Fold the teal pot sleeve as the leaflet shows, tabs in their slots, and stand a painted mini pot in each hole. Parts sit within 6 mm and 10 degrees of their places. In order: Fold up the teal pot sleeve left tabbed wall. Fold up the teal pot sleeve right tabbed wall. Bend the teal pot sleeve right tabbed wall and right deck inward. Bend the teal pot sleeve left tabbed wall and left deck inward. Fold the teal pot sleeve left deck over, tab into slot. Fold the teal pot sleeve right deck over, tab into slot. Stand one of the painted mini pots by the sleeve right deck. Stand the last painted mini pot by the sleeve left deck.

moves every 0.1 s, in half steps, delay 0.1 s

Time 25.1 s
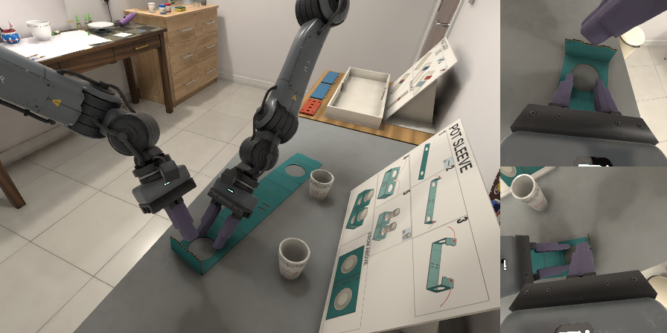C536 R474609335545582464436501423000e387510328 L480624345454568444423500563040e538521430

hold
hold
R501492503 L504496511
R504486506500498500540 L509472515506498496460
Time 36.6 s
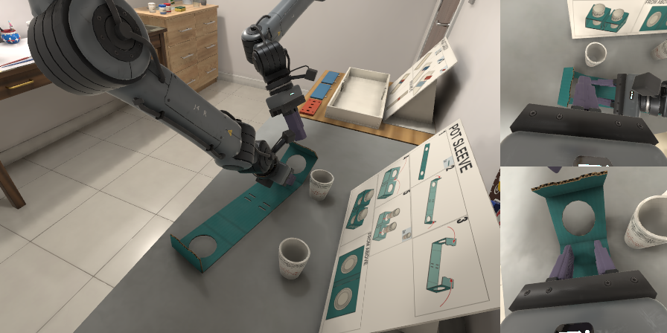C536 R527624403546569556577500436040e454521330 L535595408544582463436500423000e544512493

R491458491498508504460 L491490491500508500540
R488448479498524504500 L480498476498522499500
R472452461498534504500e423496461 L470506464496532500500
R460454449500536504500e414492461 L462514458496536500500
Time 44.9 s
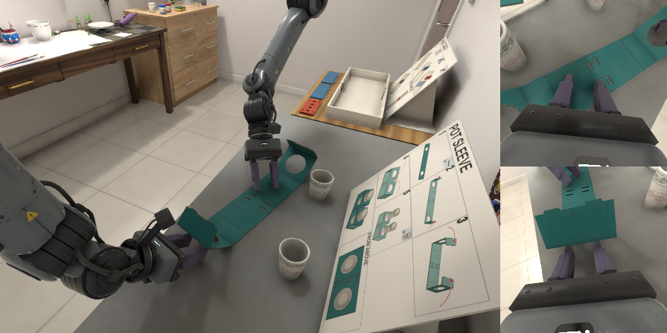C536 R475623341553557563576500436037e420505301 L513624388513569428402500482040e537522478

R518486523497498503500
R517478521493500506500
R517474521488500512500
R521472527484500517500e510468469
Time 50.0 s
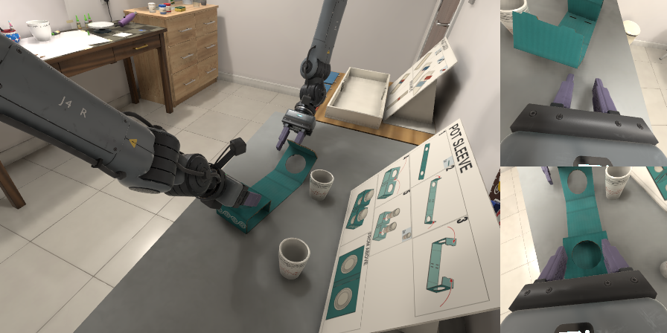C536 R499611370547567557577501436066e431504299 L531621429457559432415499553037e563502489

R495518496 L537508442497520501500
R494518495 L525506463499512502500
R493518497 L511504485500506500500
R490518498 L502502496
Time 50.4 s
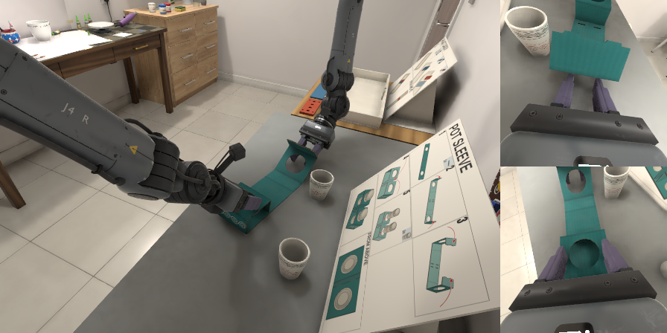C536 R499612370548566558577500436066e432505300 L539623418448557437423500564037e567504477

hold
R491518500
L498500499
L489496491
L480492480
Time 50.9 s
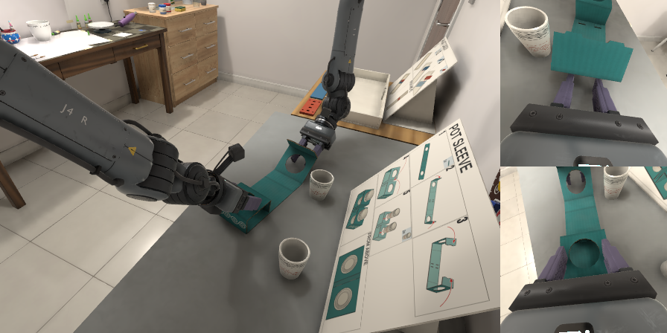C536 R499612369548565558577500436066e431505300 L539623418447557437423500564037e567504476

L479484478503500497500
L480478480507500494500
L481474478511500490500
L476472476518500484500
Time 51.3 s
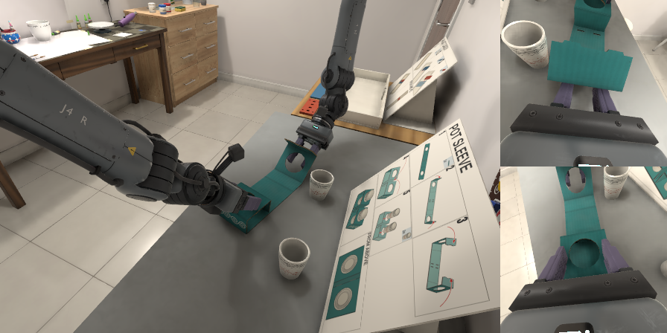C536 R499612370548565558577500436066e431505300 L535620413449560438423500564037e570501476

L472472470523500482500
L469474466524502480500
L467480465525502478500
L467484465527500479500
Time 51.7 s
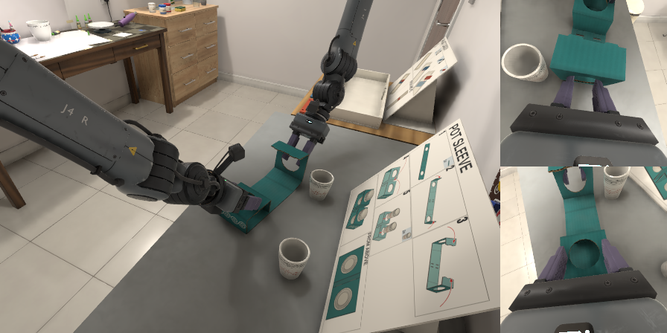C536 R499612370548565558577500436066e431505300 L530614407458576450423500564036e576494475

L467490465528500477500e510502443
L467496465528500477500
L468500468528500477500
L470504469528500477500
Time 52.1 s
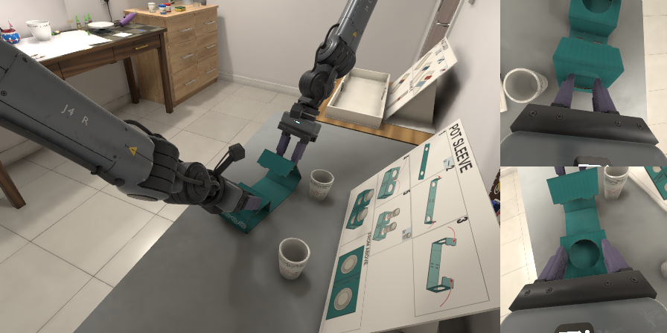C536 R499612370548565558577500436066e431505300 L524611400473591467423500564036e578495463

L475508473528500477500
L476510476528500477500
L480512480525500478500
L483512484524500480500
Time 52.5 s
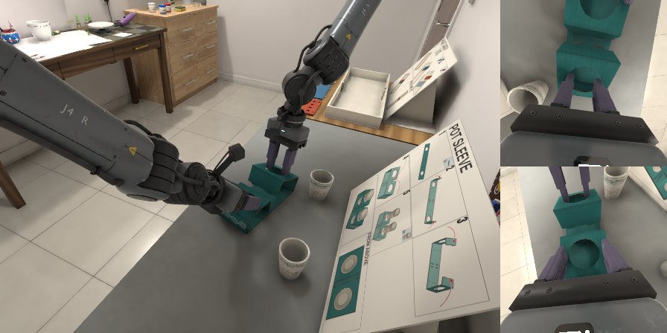C536 R499612370548565558577500436066e431505300 L519612394489599487423500564037e574500445

L488512488517500488500
L491508491507500494500
L496506498
L497504501
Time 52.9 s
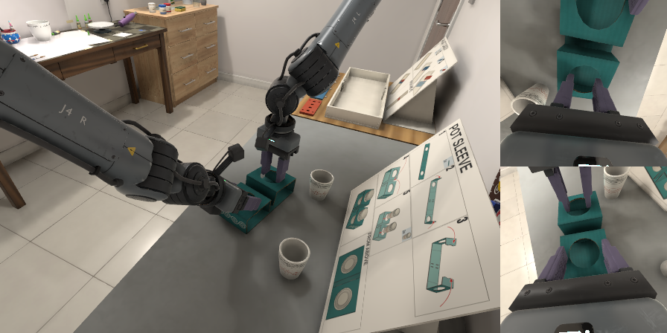C536 R499612369548565558577500436066e431505300 L517614391499600499424500564037e567504434

hold
hold
hold
hold
L497506501
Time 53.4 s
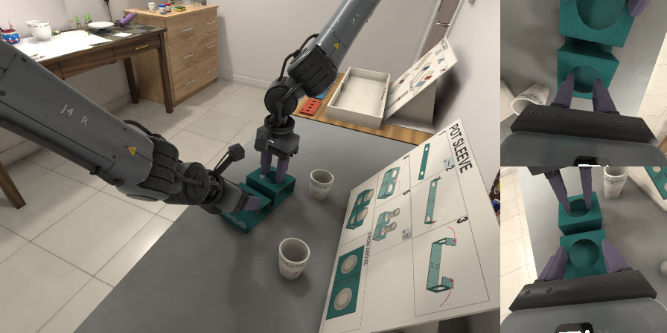C536 R499612370548565558577500436066e431505300 L517614391500600499423500564037e566505434

L497510501
L499514502
L499516502
hold
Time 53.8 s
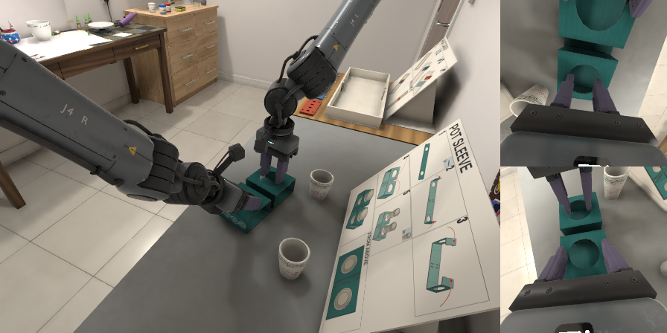C536 R499612370548565558577500436066e431505300 L516615391500600500423500564037e566505434

hold
R490490498 L498488504
R493462497496502505514 L501460503497498501540
R513442486496512505500 L505444498489492504540
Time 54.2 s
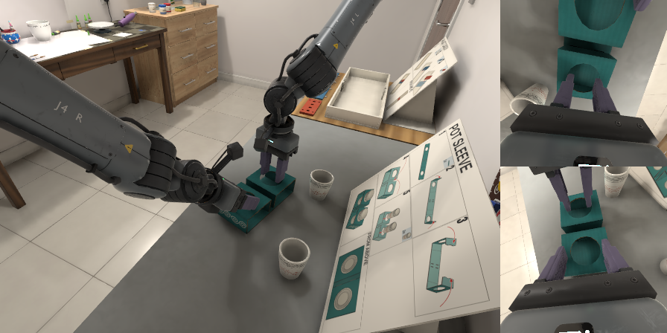C536 R498610369547567557577500436066e431504299 L516613391499600500423500564037e566505434

R526448466494520508500 L515452496482484510540
R540470446493524510500 L530468496479480512540
R553490427493524510500 L547482493477480512540
R559502419493524510500 L557492491476480513532
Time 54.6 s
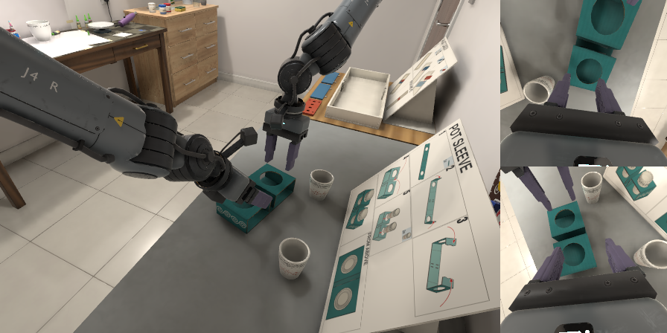C536 R505601360551572547566502425080e427498294 L521603390494599486416502554055e575499444

R558506416491524509500 L559498491476480513500
R557506418491524509500 L558500493477480512500
R554506419493524510500 L560502494475480511500
R547506429494520508500 L561502492475482513500
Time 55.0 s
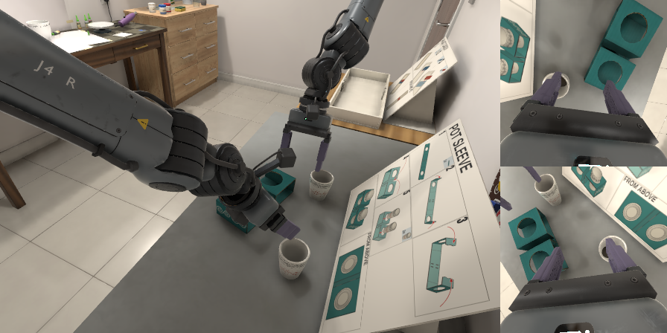C536 R518602342553578533551501414080e431496292 L534603389489594468408503540080e580493460

R537504448495514506500 L558504493477482512500
R520502472497508503500 L549504494481484509500
L537502497485488509500
R497502501 L518502499491492505500
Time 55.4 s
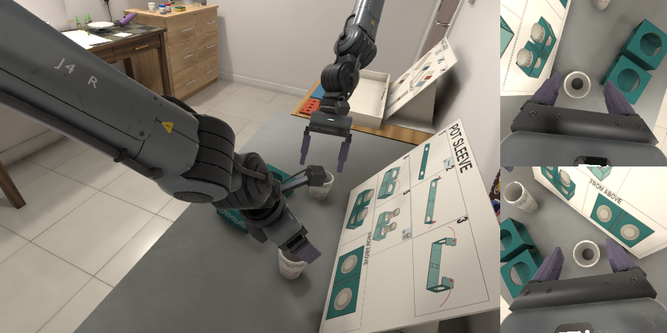C536 R525603332553581525543500410080e436496292 L546603387487587452404501528080e580491470

L506502501
hold
hold
hold
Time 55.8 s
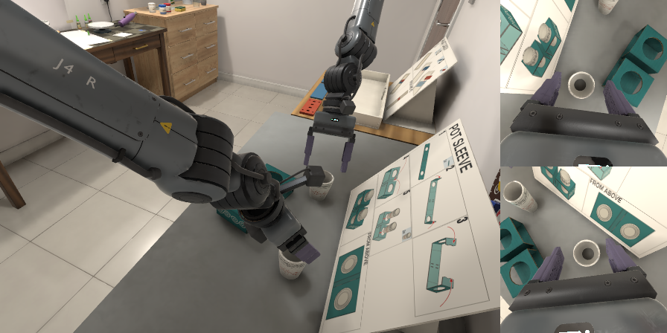C536 R524603332553581525543500410080e436496292 L547603387487585449403500525080e579491472

hold
R500502500
hold
L500500500
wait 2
R503522499500500500496 L499522497500500500496
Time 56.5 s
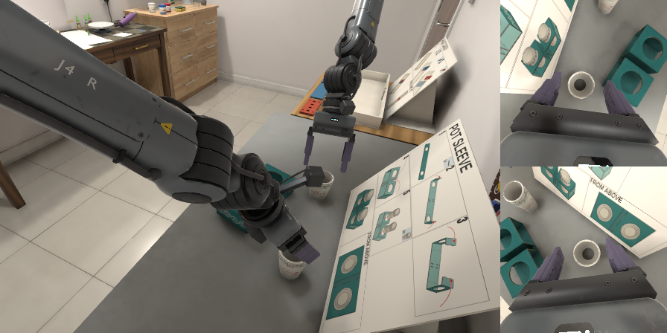C536 R524603332553581525543500410080e436496292 L547603387487585449403500526080e579491472

R501542498 L499544497
R498542499 L496542500
R498530499 L498530499
R500518500500502500496 L502518501500500500496
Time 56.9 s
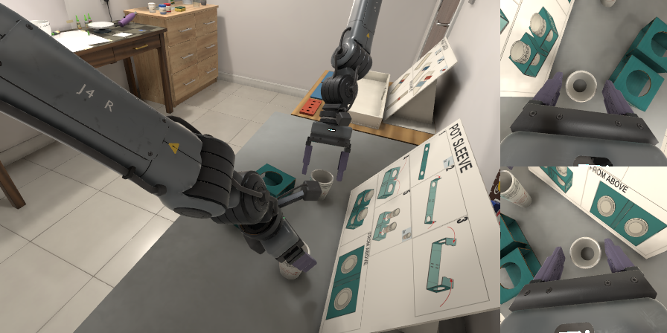C536 R524611332553581526543500410076e438499295 L547611387487585449403500526076e577495469

R502508501 L502508501
R500504500500500500496 L500502500500500500496
hold
R500500500500500500496 L501500498500500500496
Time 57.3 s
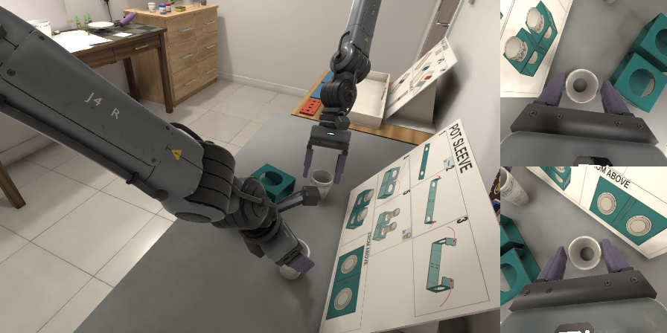C536 R524612332553581525543500410068e439501296 L547613387486585449403500526068e576496468

L502500501
R500500500500500500496 L502500501500500500496
hold
R498500499499500502496 L500500500500500500496
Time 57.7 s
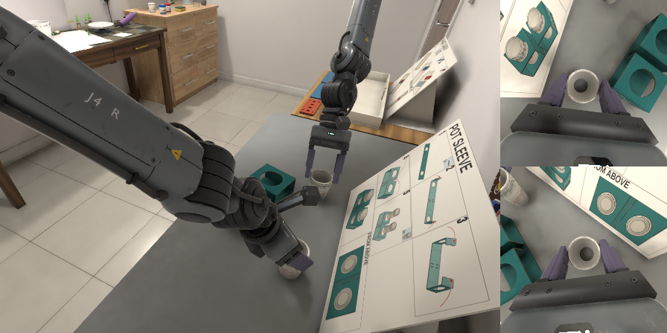C536 R525612332553581525542500409060e439501296 L547613387486585449403500526060e576496468

R500500500
R500500500500500500500 L500500500500500500496
hold
R500500500500500500496
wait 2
R500478500 L500478500
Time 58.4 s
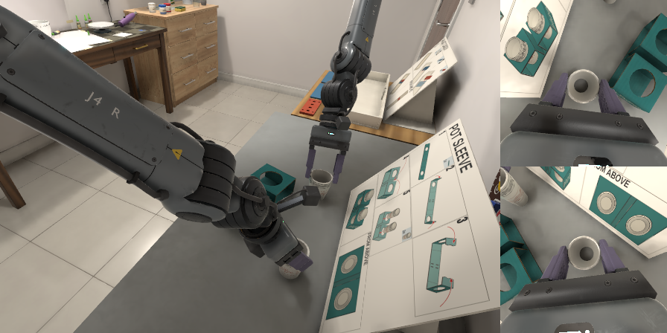C536 R524612332553581525542500409058e439501296 L547612387486585449403500526058e576496468

R500456500 L500456500
R502440501 L501446498
R496434509 L496446500
R478444534e474474480 L478448501
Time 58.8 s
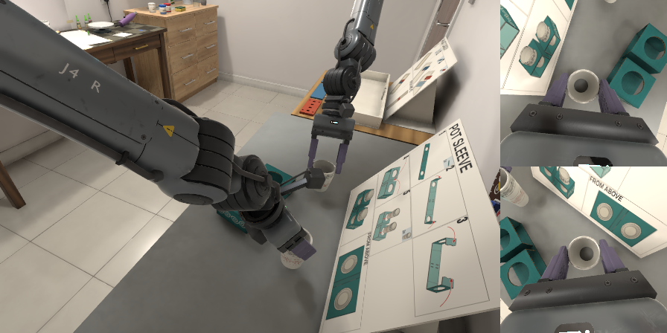C536 R524602333553581525542500409058e436497292 L547603387487585449403500526058e579492472

R462464560e473488492 L459456503
R452484577e472504505 L443474505
R451496579e475516513 L432492504
R449504578e479522517 L428502503
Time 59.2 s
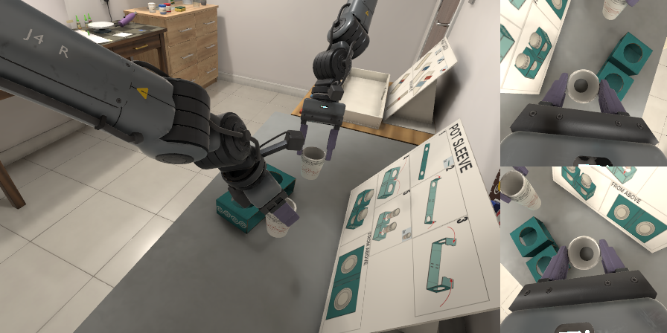C536 R516595346553581525542500409058e430494290 L537595388487585449403500526058e580489475

R449506578e482524520 L428506505
R451508579e483526523 L430508504
R455508576e487528525 L432508504
R465506559 L446508504
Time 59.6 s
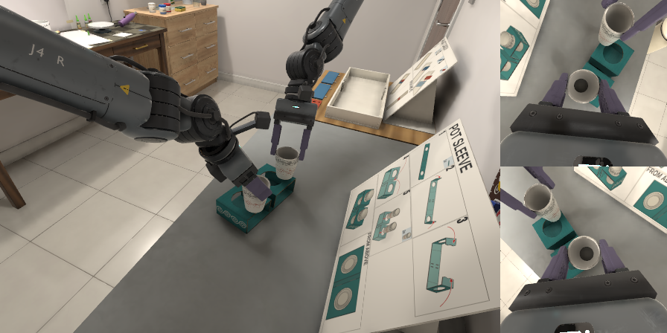C536 R504597363552581525542500409058e426499295 L521597388486585449403500526058e576495473

R476504538 L466504502
R490502517 L487502499
L496500498
hold
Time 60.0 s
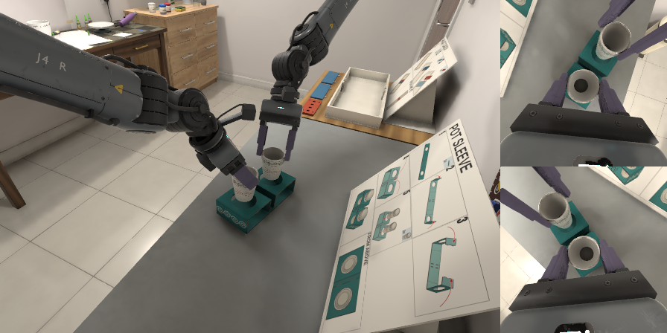C536 R500598370553581525542500409058e424502298 L515598388486585449403500526058e573499471

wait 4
L502500501
hold
hold
hold
R501526498 L500526500
R501552498 L500552500
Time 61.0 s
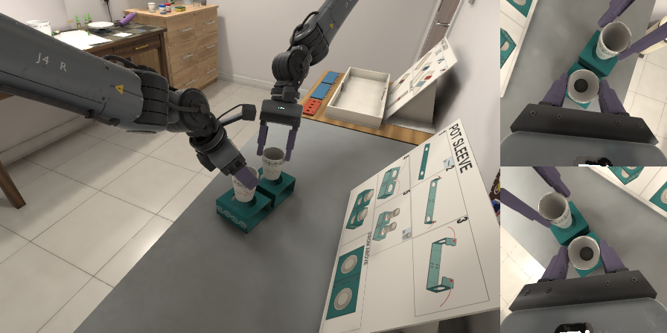C536 R500598370553581525542500409058e424502298 L515598389486585449403500526058e573499471

R499556502 L499554502
R499546502 L499546502
R500532500 L500532500
R500518500500500500518 L501518498500500500518
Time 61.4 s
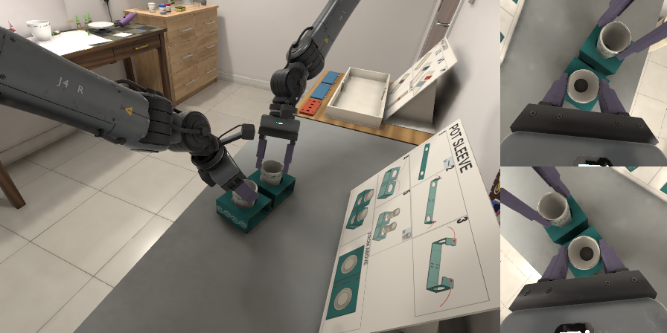C536 R500609370553581525543500409058e427507302 L515609389486585449403500526058e569504468

R498510499 L500510500
hold
R500502500
hold
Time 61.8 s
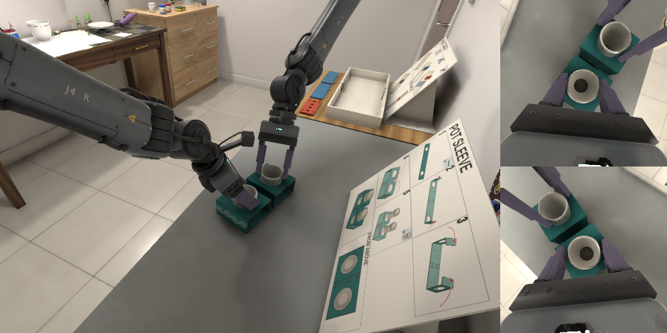C536 R500612370553581525543501409074e427508304 L515612388486585449403500526062e568505467

hold
L500502500
hold
L500500500
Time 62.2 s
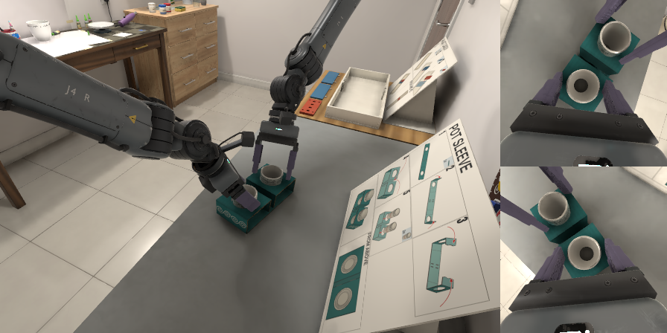C536 R500612370553581525542500409076e427508304 L515612389486585449403500526076e568505467

hold
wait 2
R497472497 L503472503
R491444491 L507444510e527468519
R478430481 L513430525
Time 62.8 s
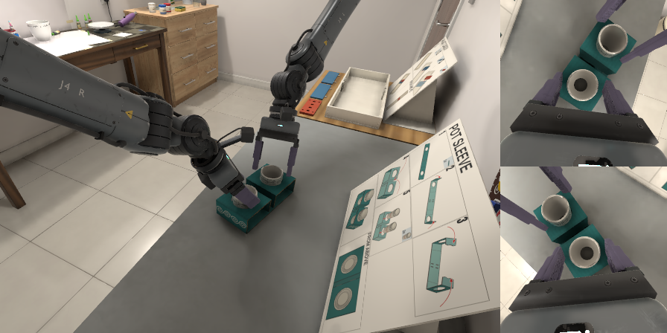C536 R500607370553581525543501409076e426507302 L515608389486585449403500526076e569504468

R459426475 L518426543
R438436467 L523436565
R430454462 L527454576
R439472466 L524472568
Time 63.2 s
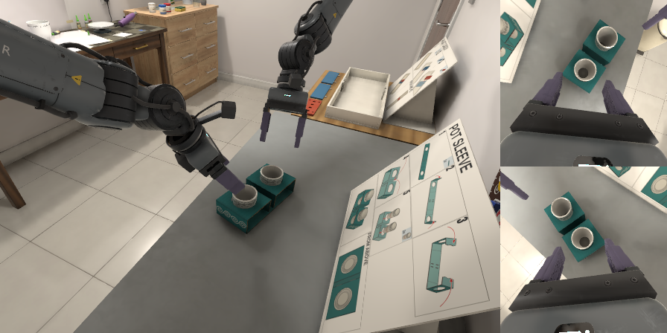C536 R489593363553581525542500409076e416496294 L520593401486585449403500526076e575493480

R454484475 L519484550
R475494487 L510494526
R492498494 L502500510
hold
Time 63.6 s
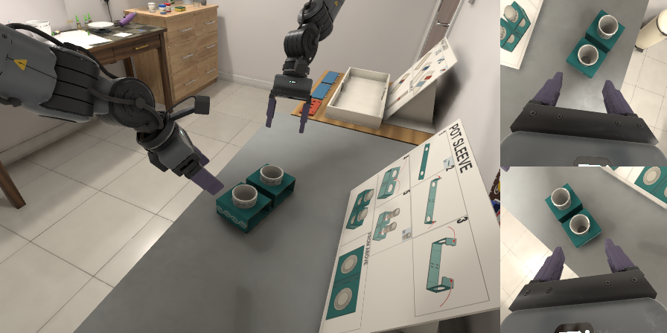C536 R481590359553581525542500409076e406488291 L523590410486585449403500526076e576485490

R500500500 L500500500
hold
hold
hold
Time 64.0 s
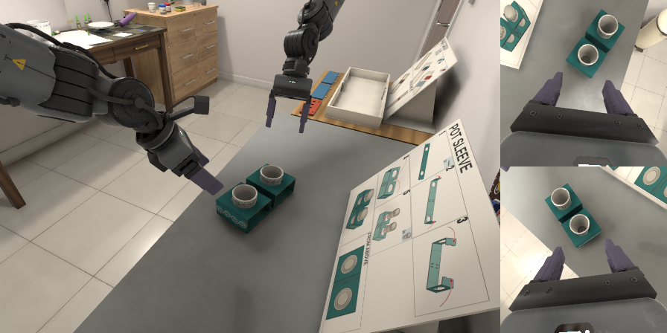C536 R481590358553581525542500409076e406488291 L523590410486585449403500526076e576485491

hold
hold
hold
hold
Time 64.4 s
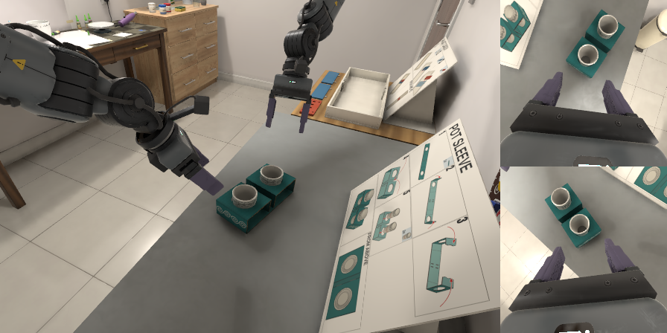C536 R481590358553581525542500409076e406488291 L523590410486585449403500526076e576485491

done
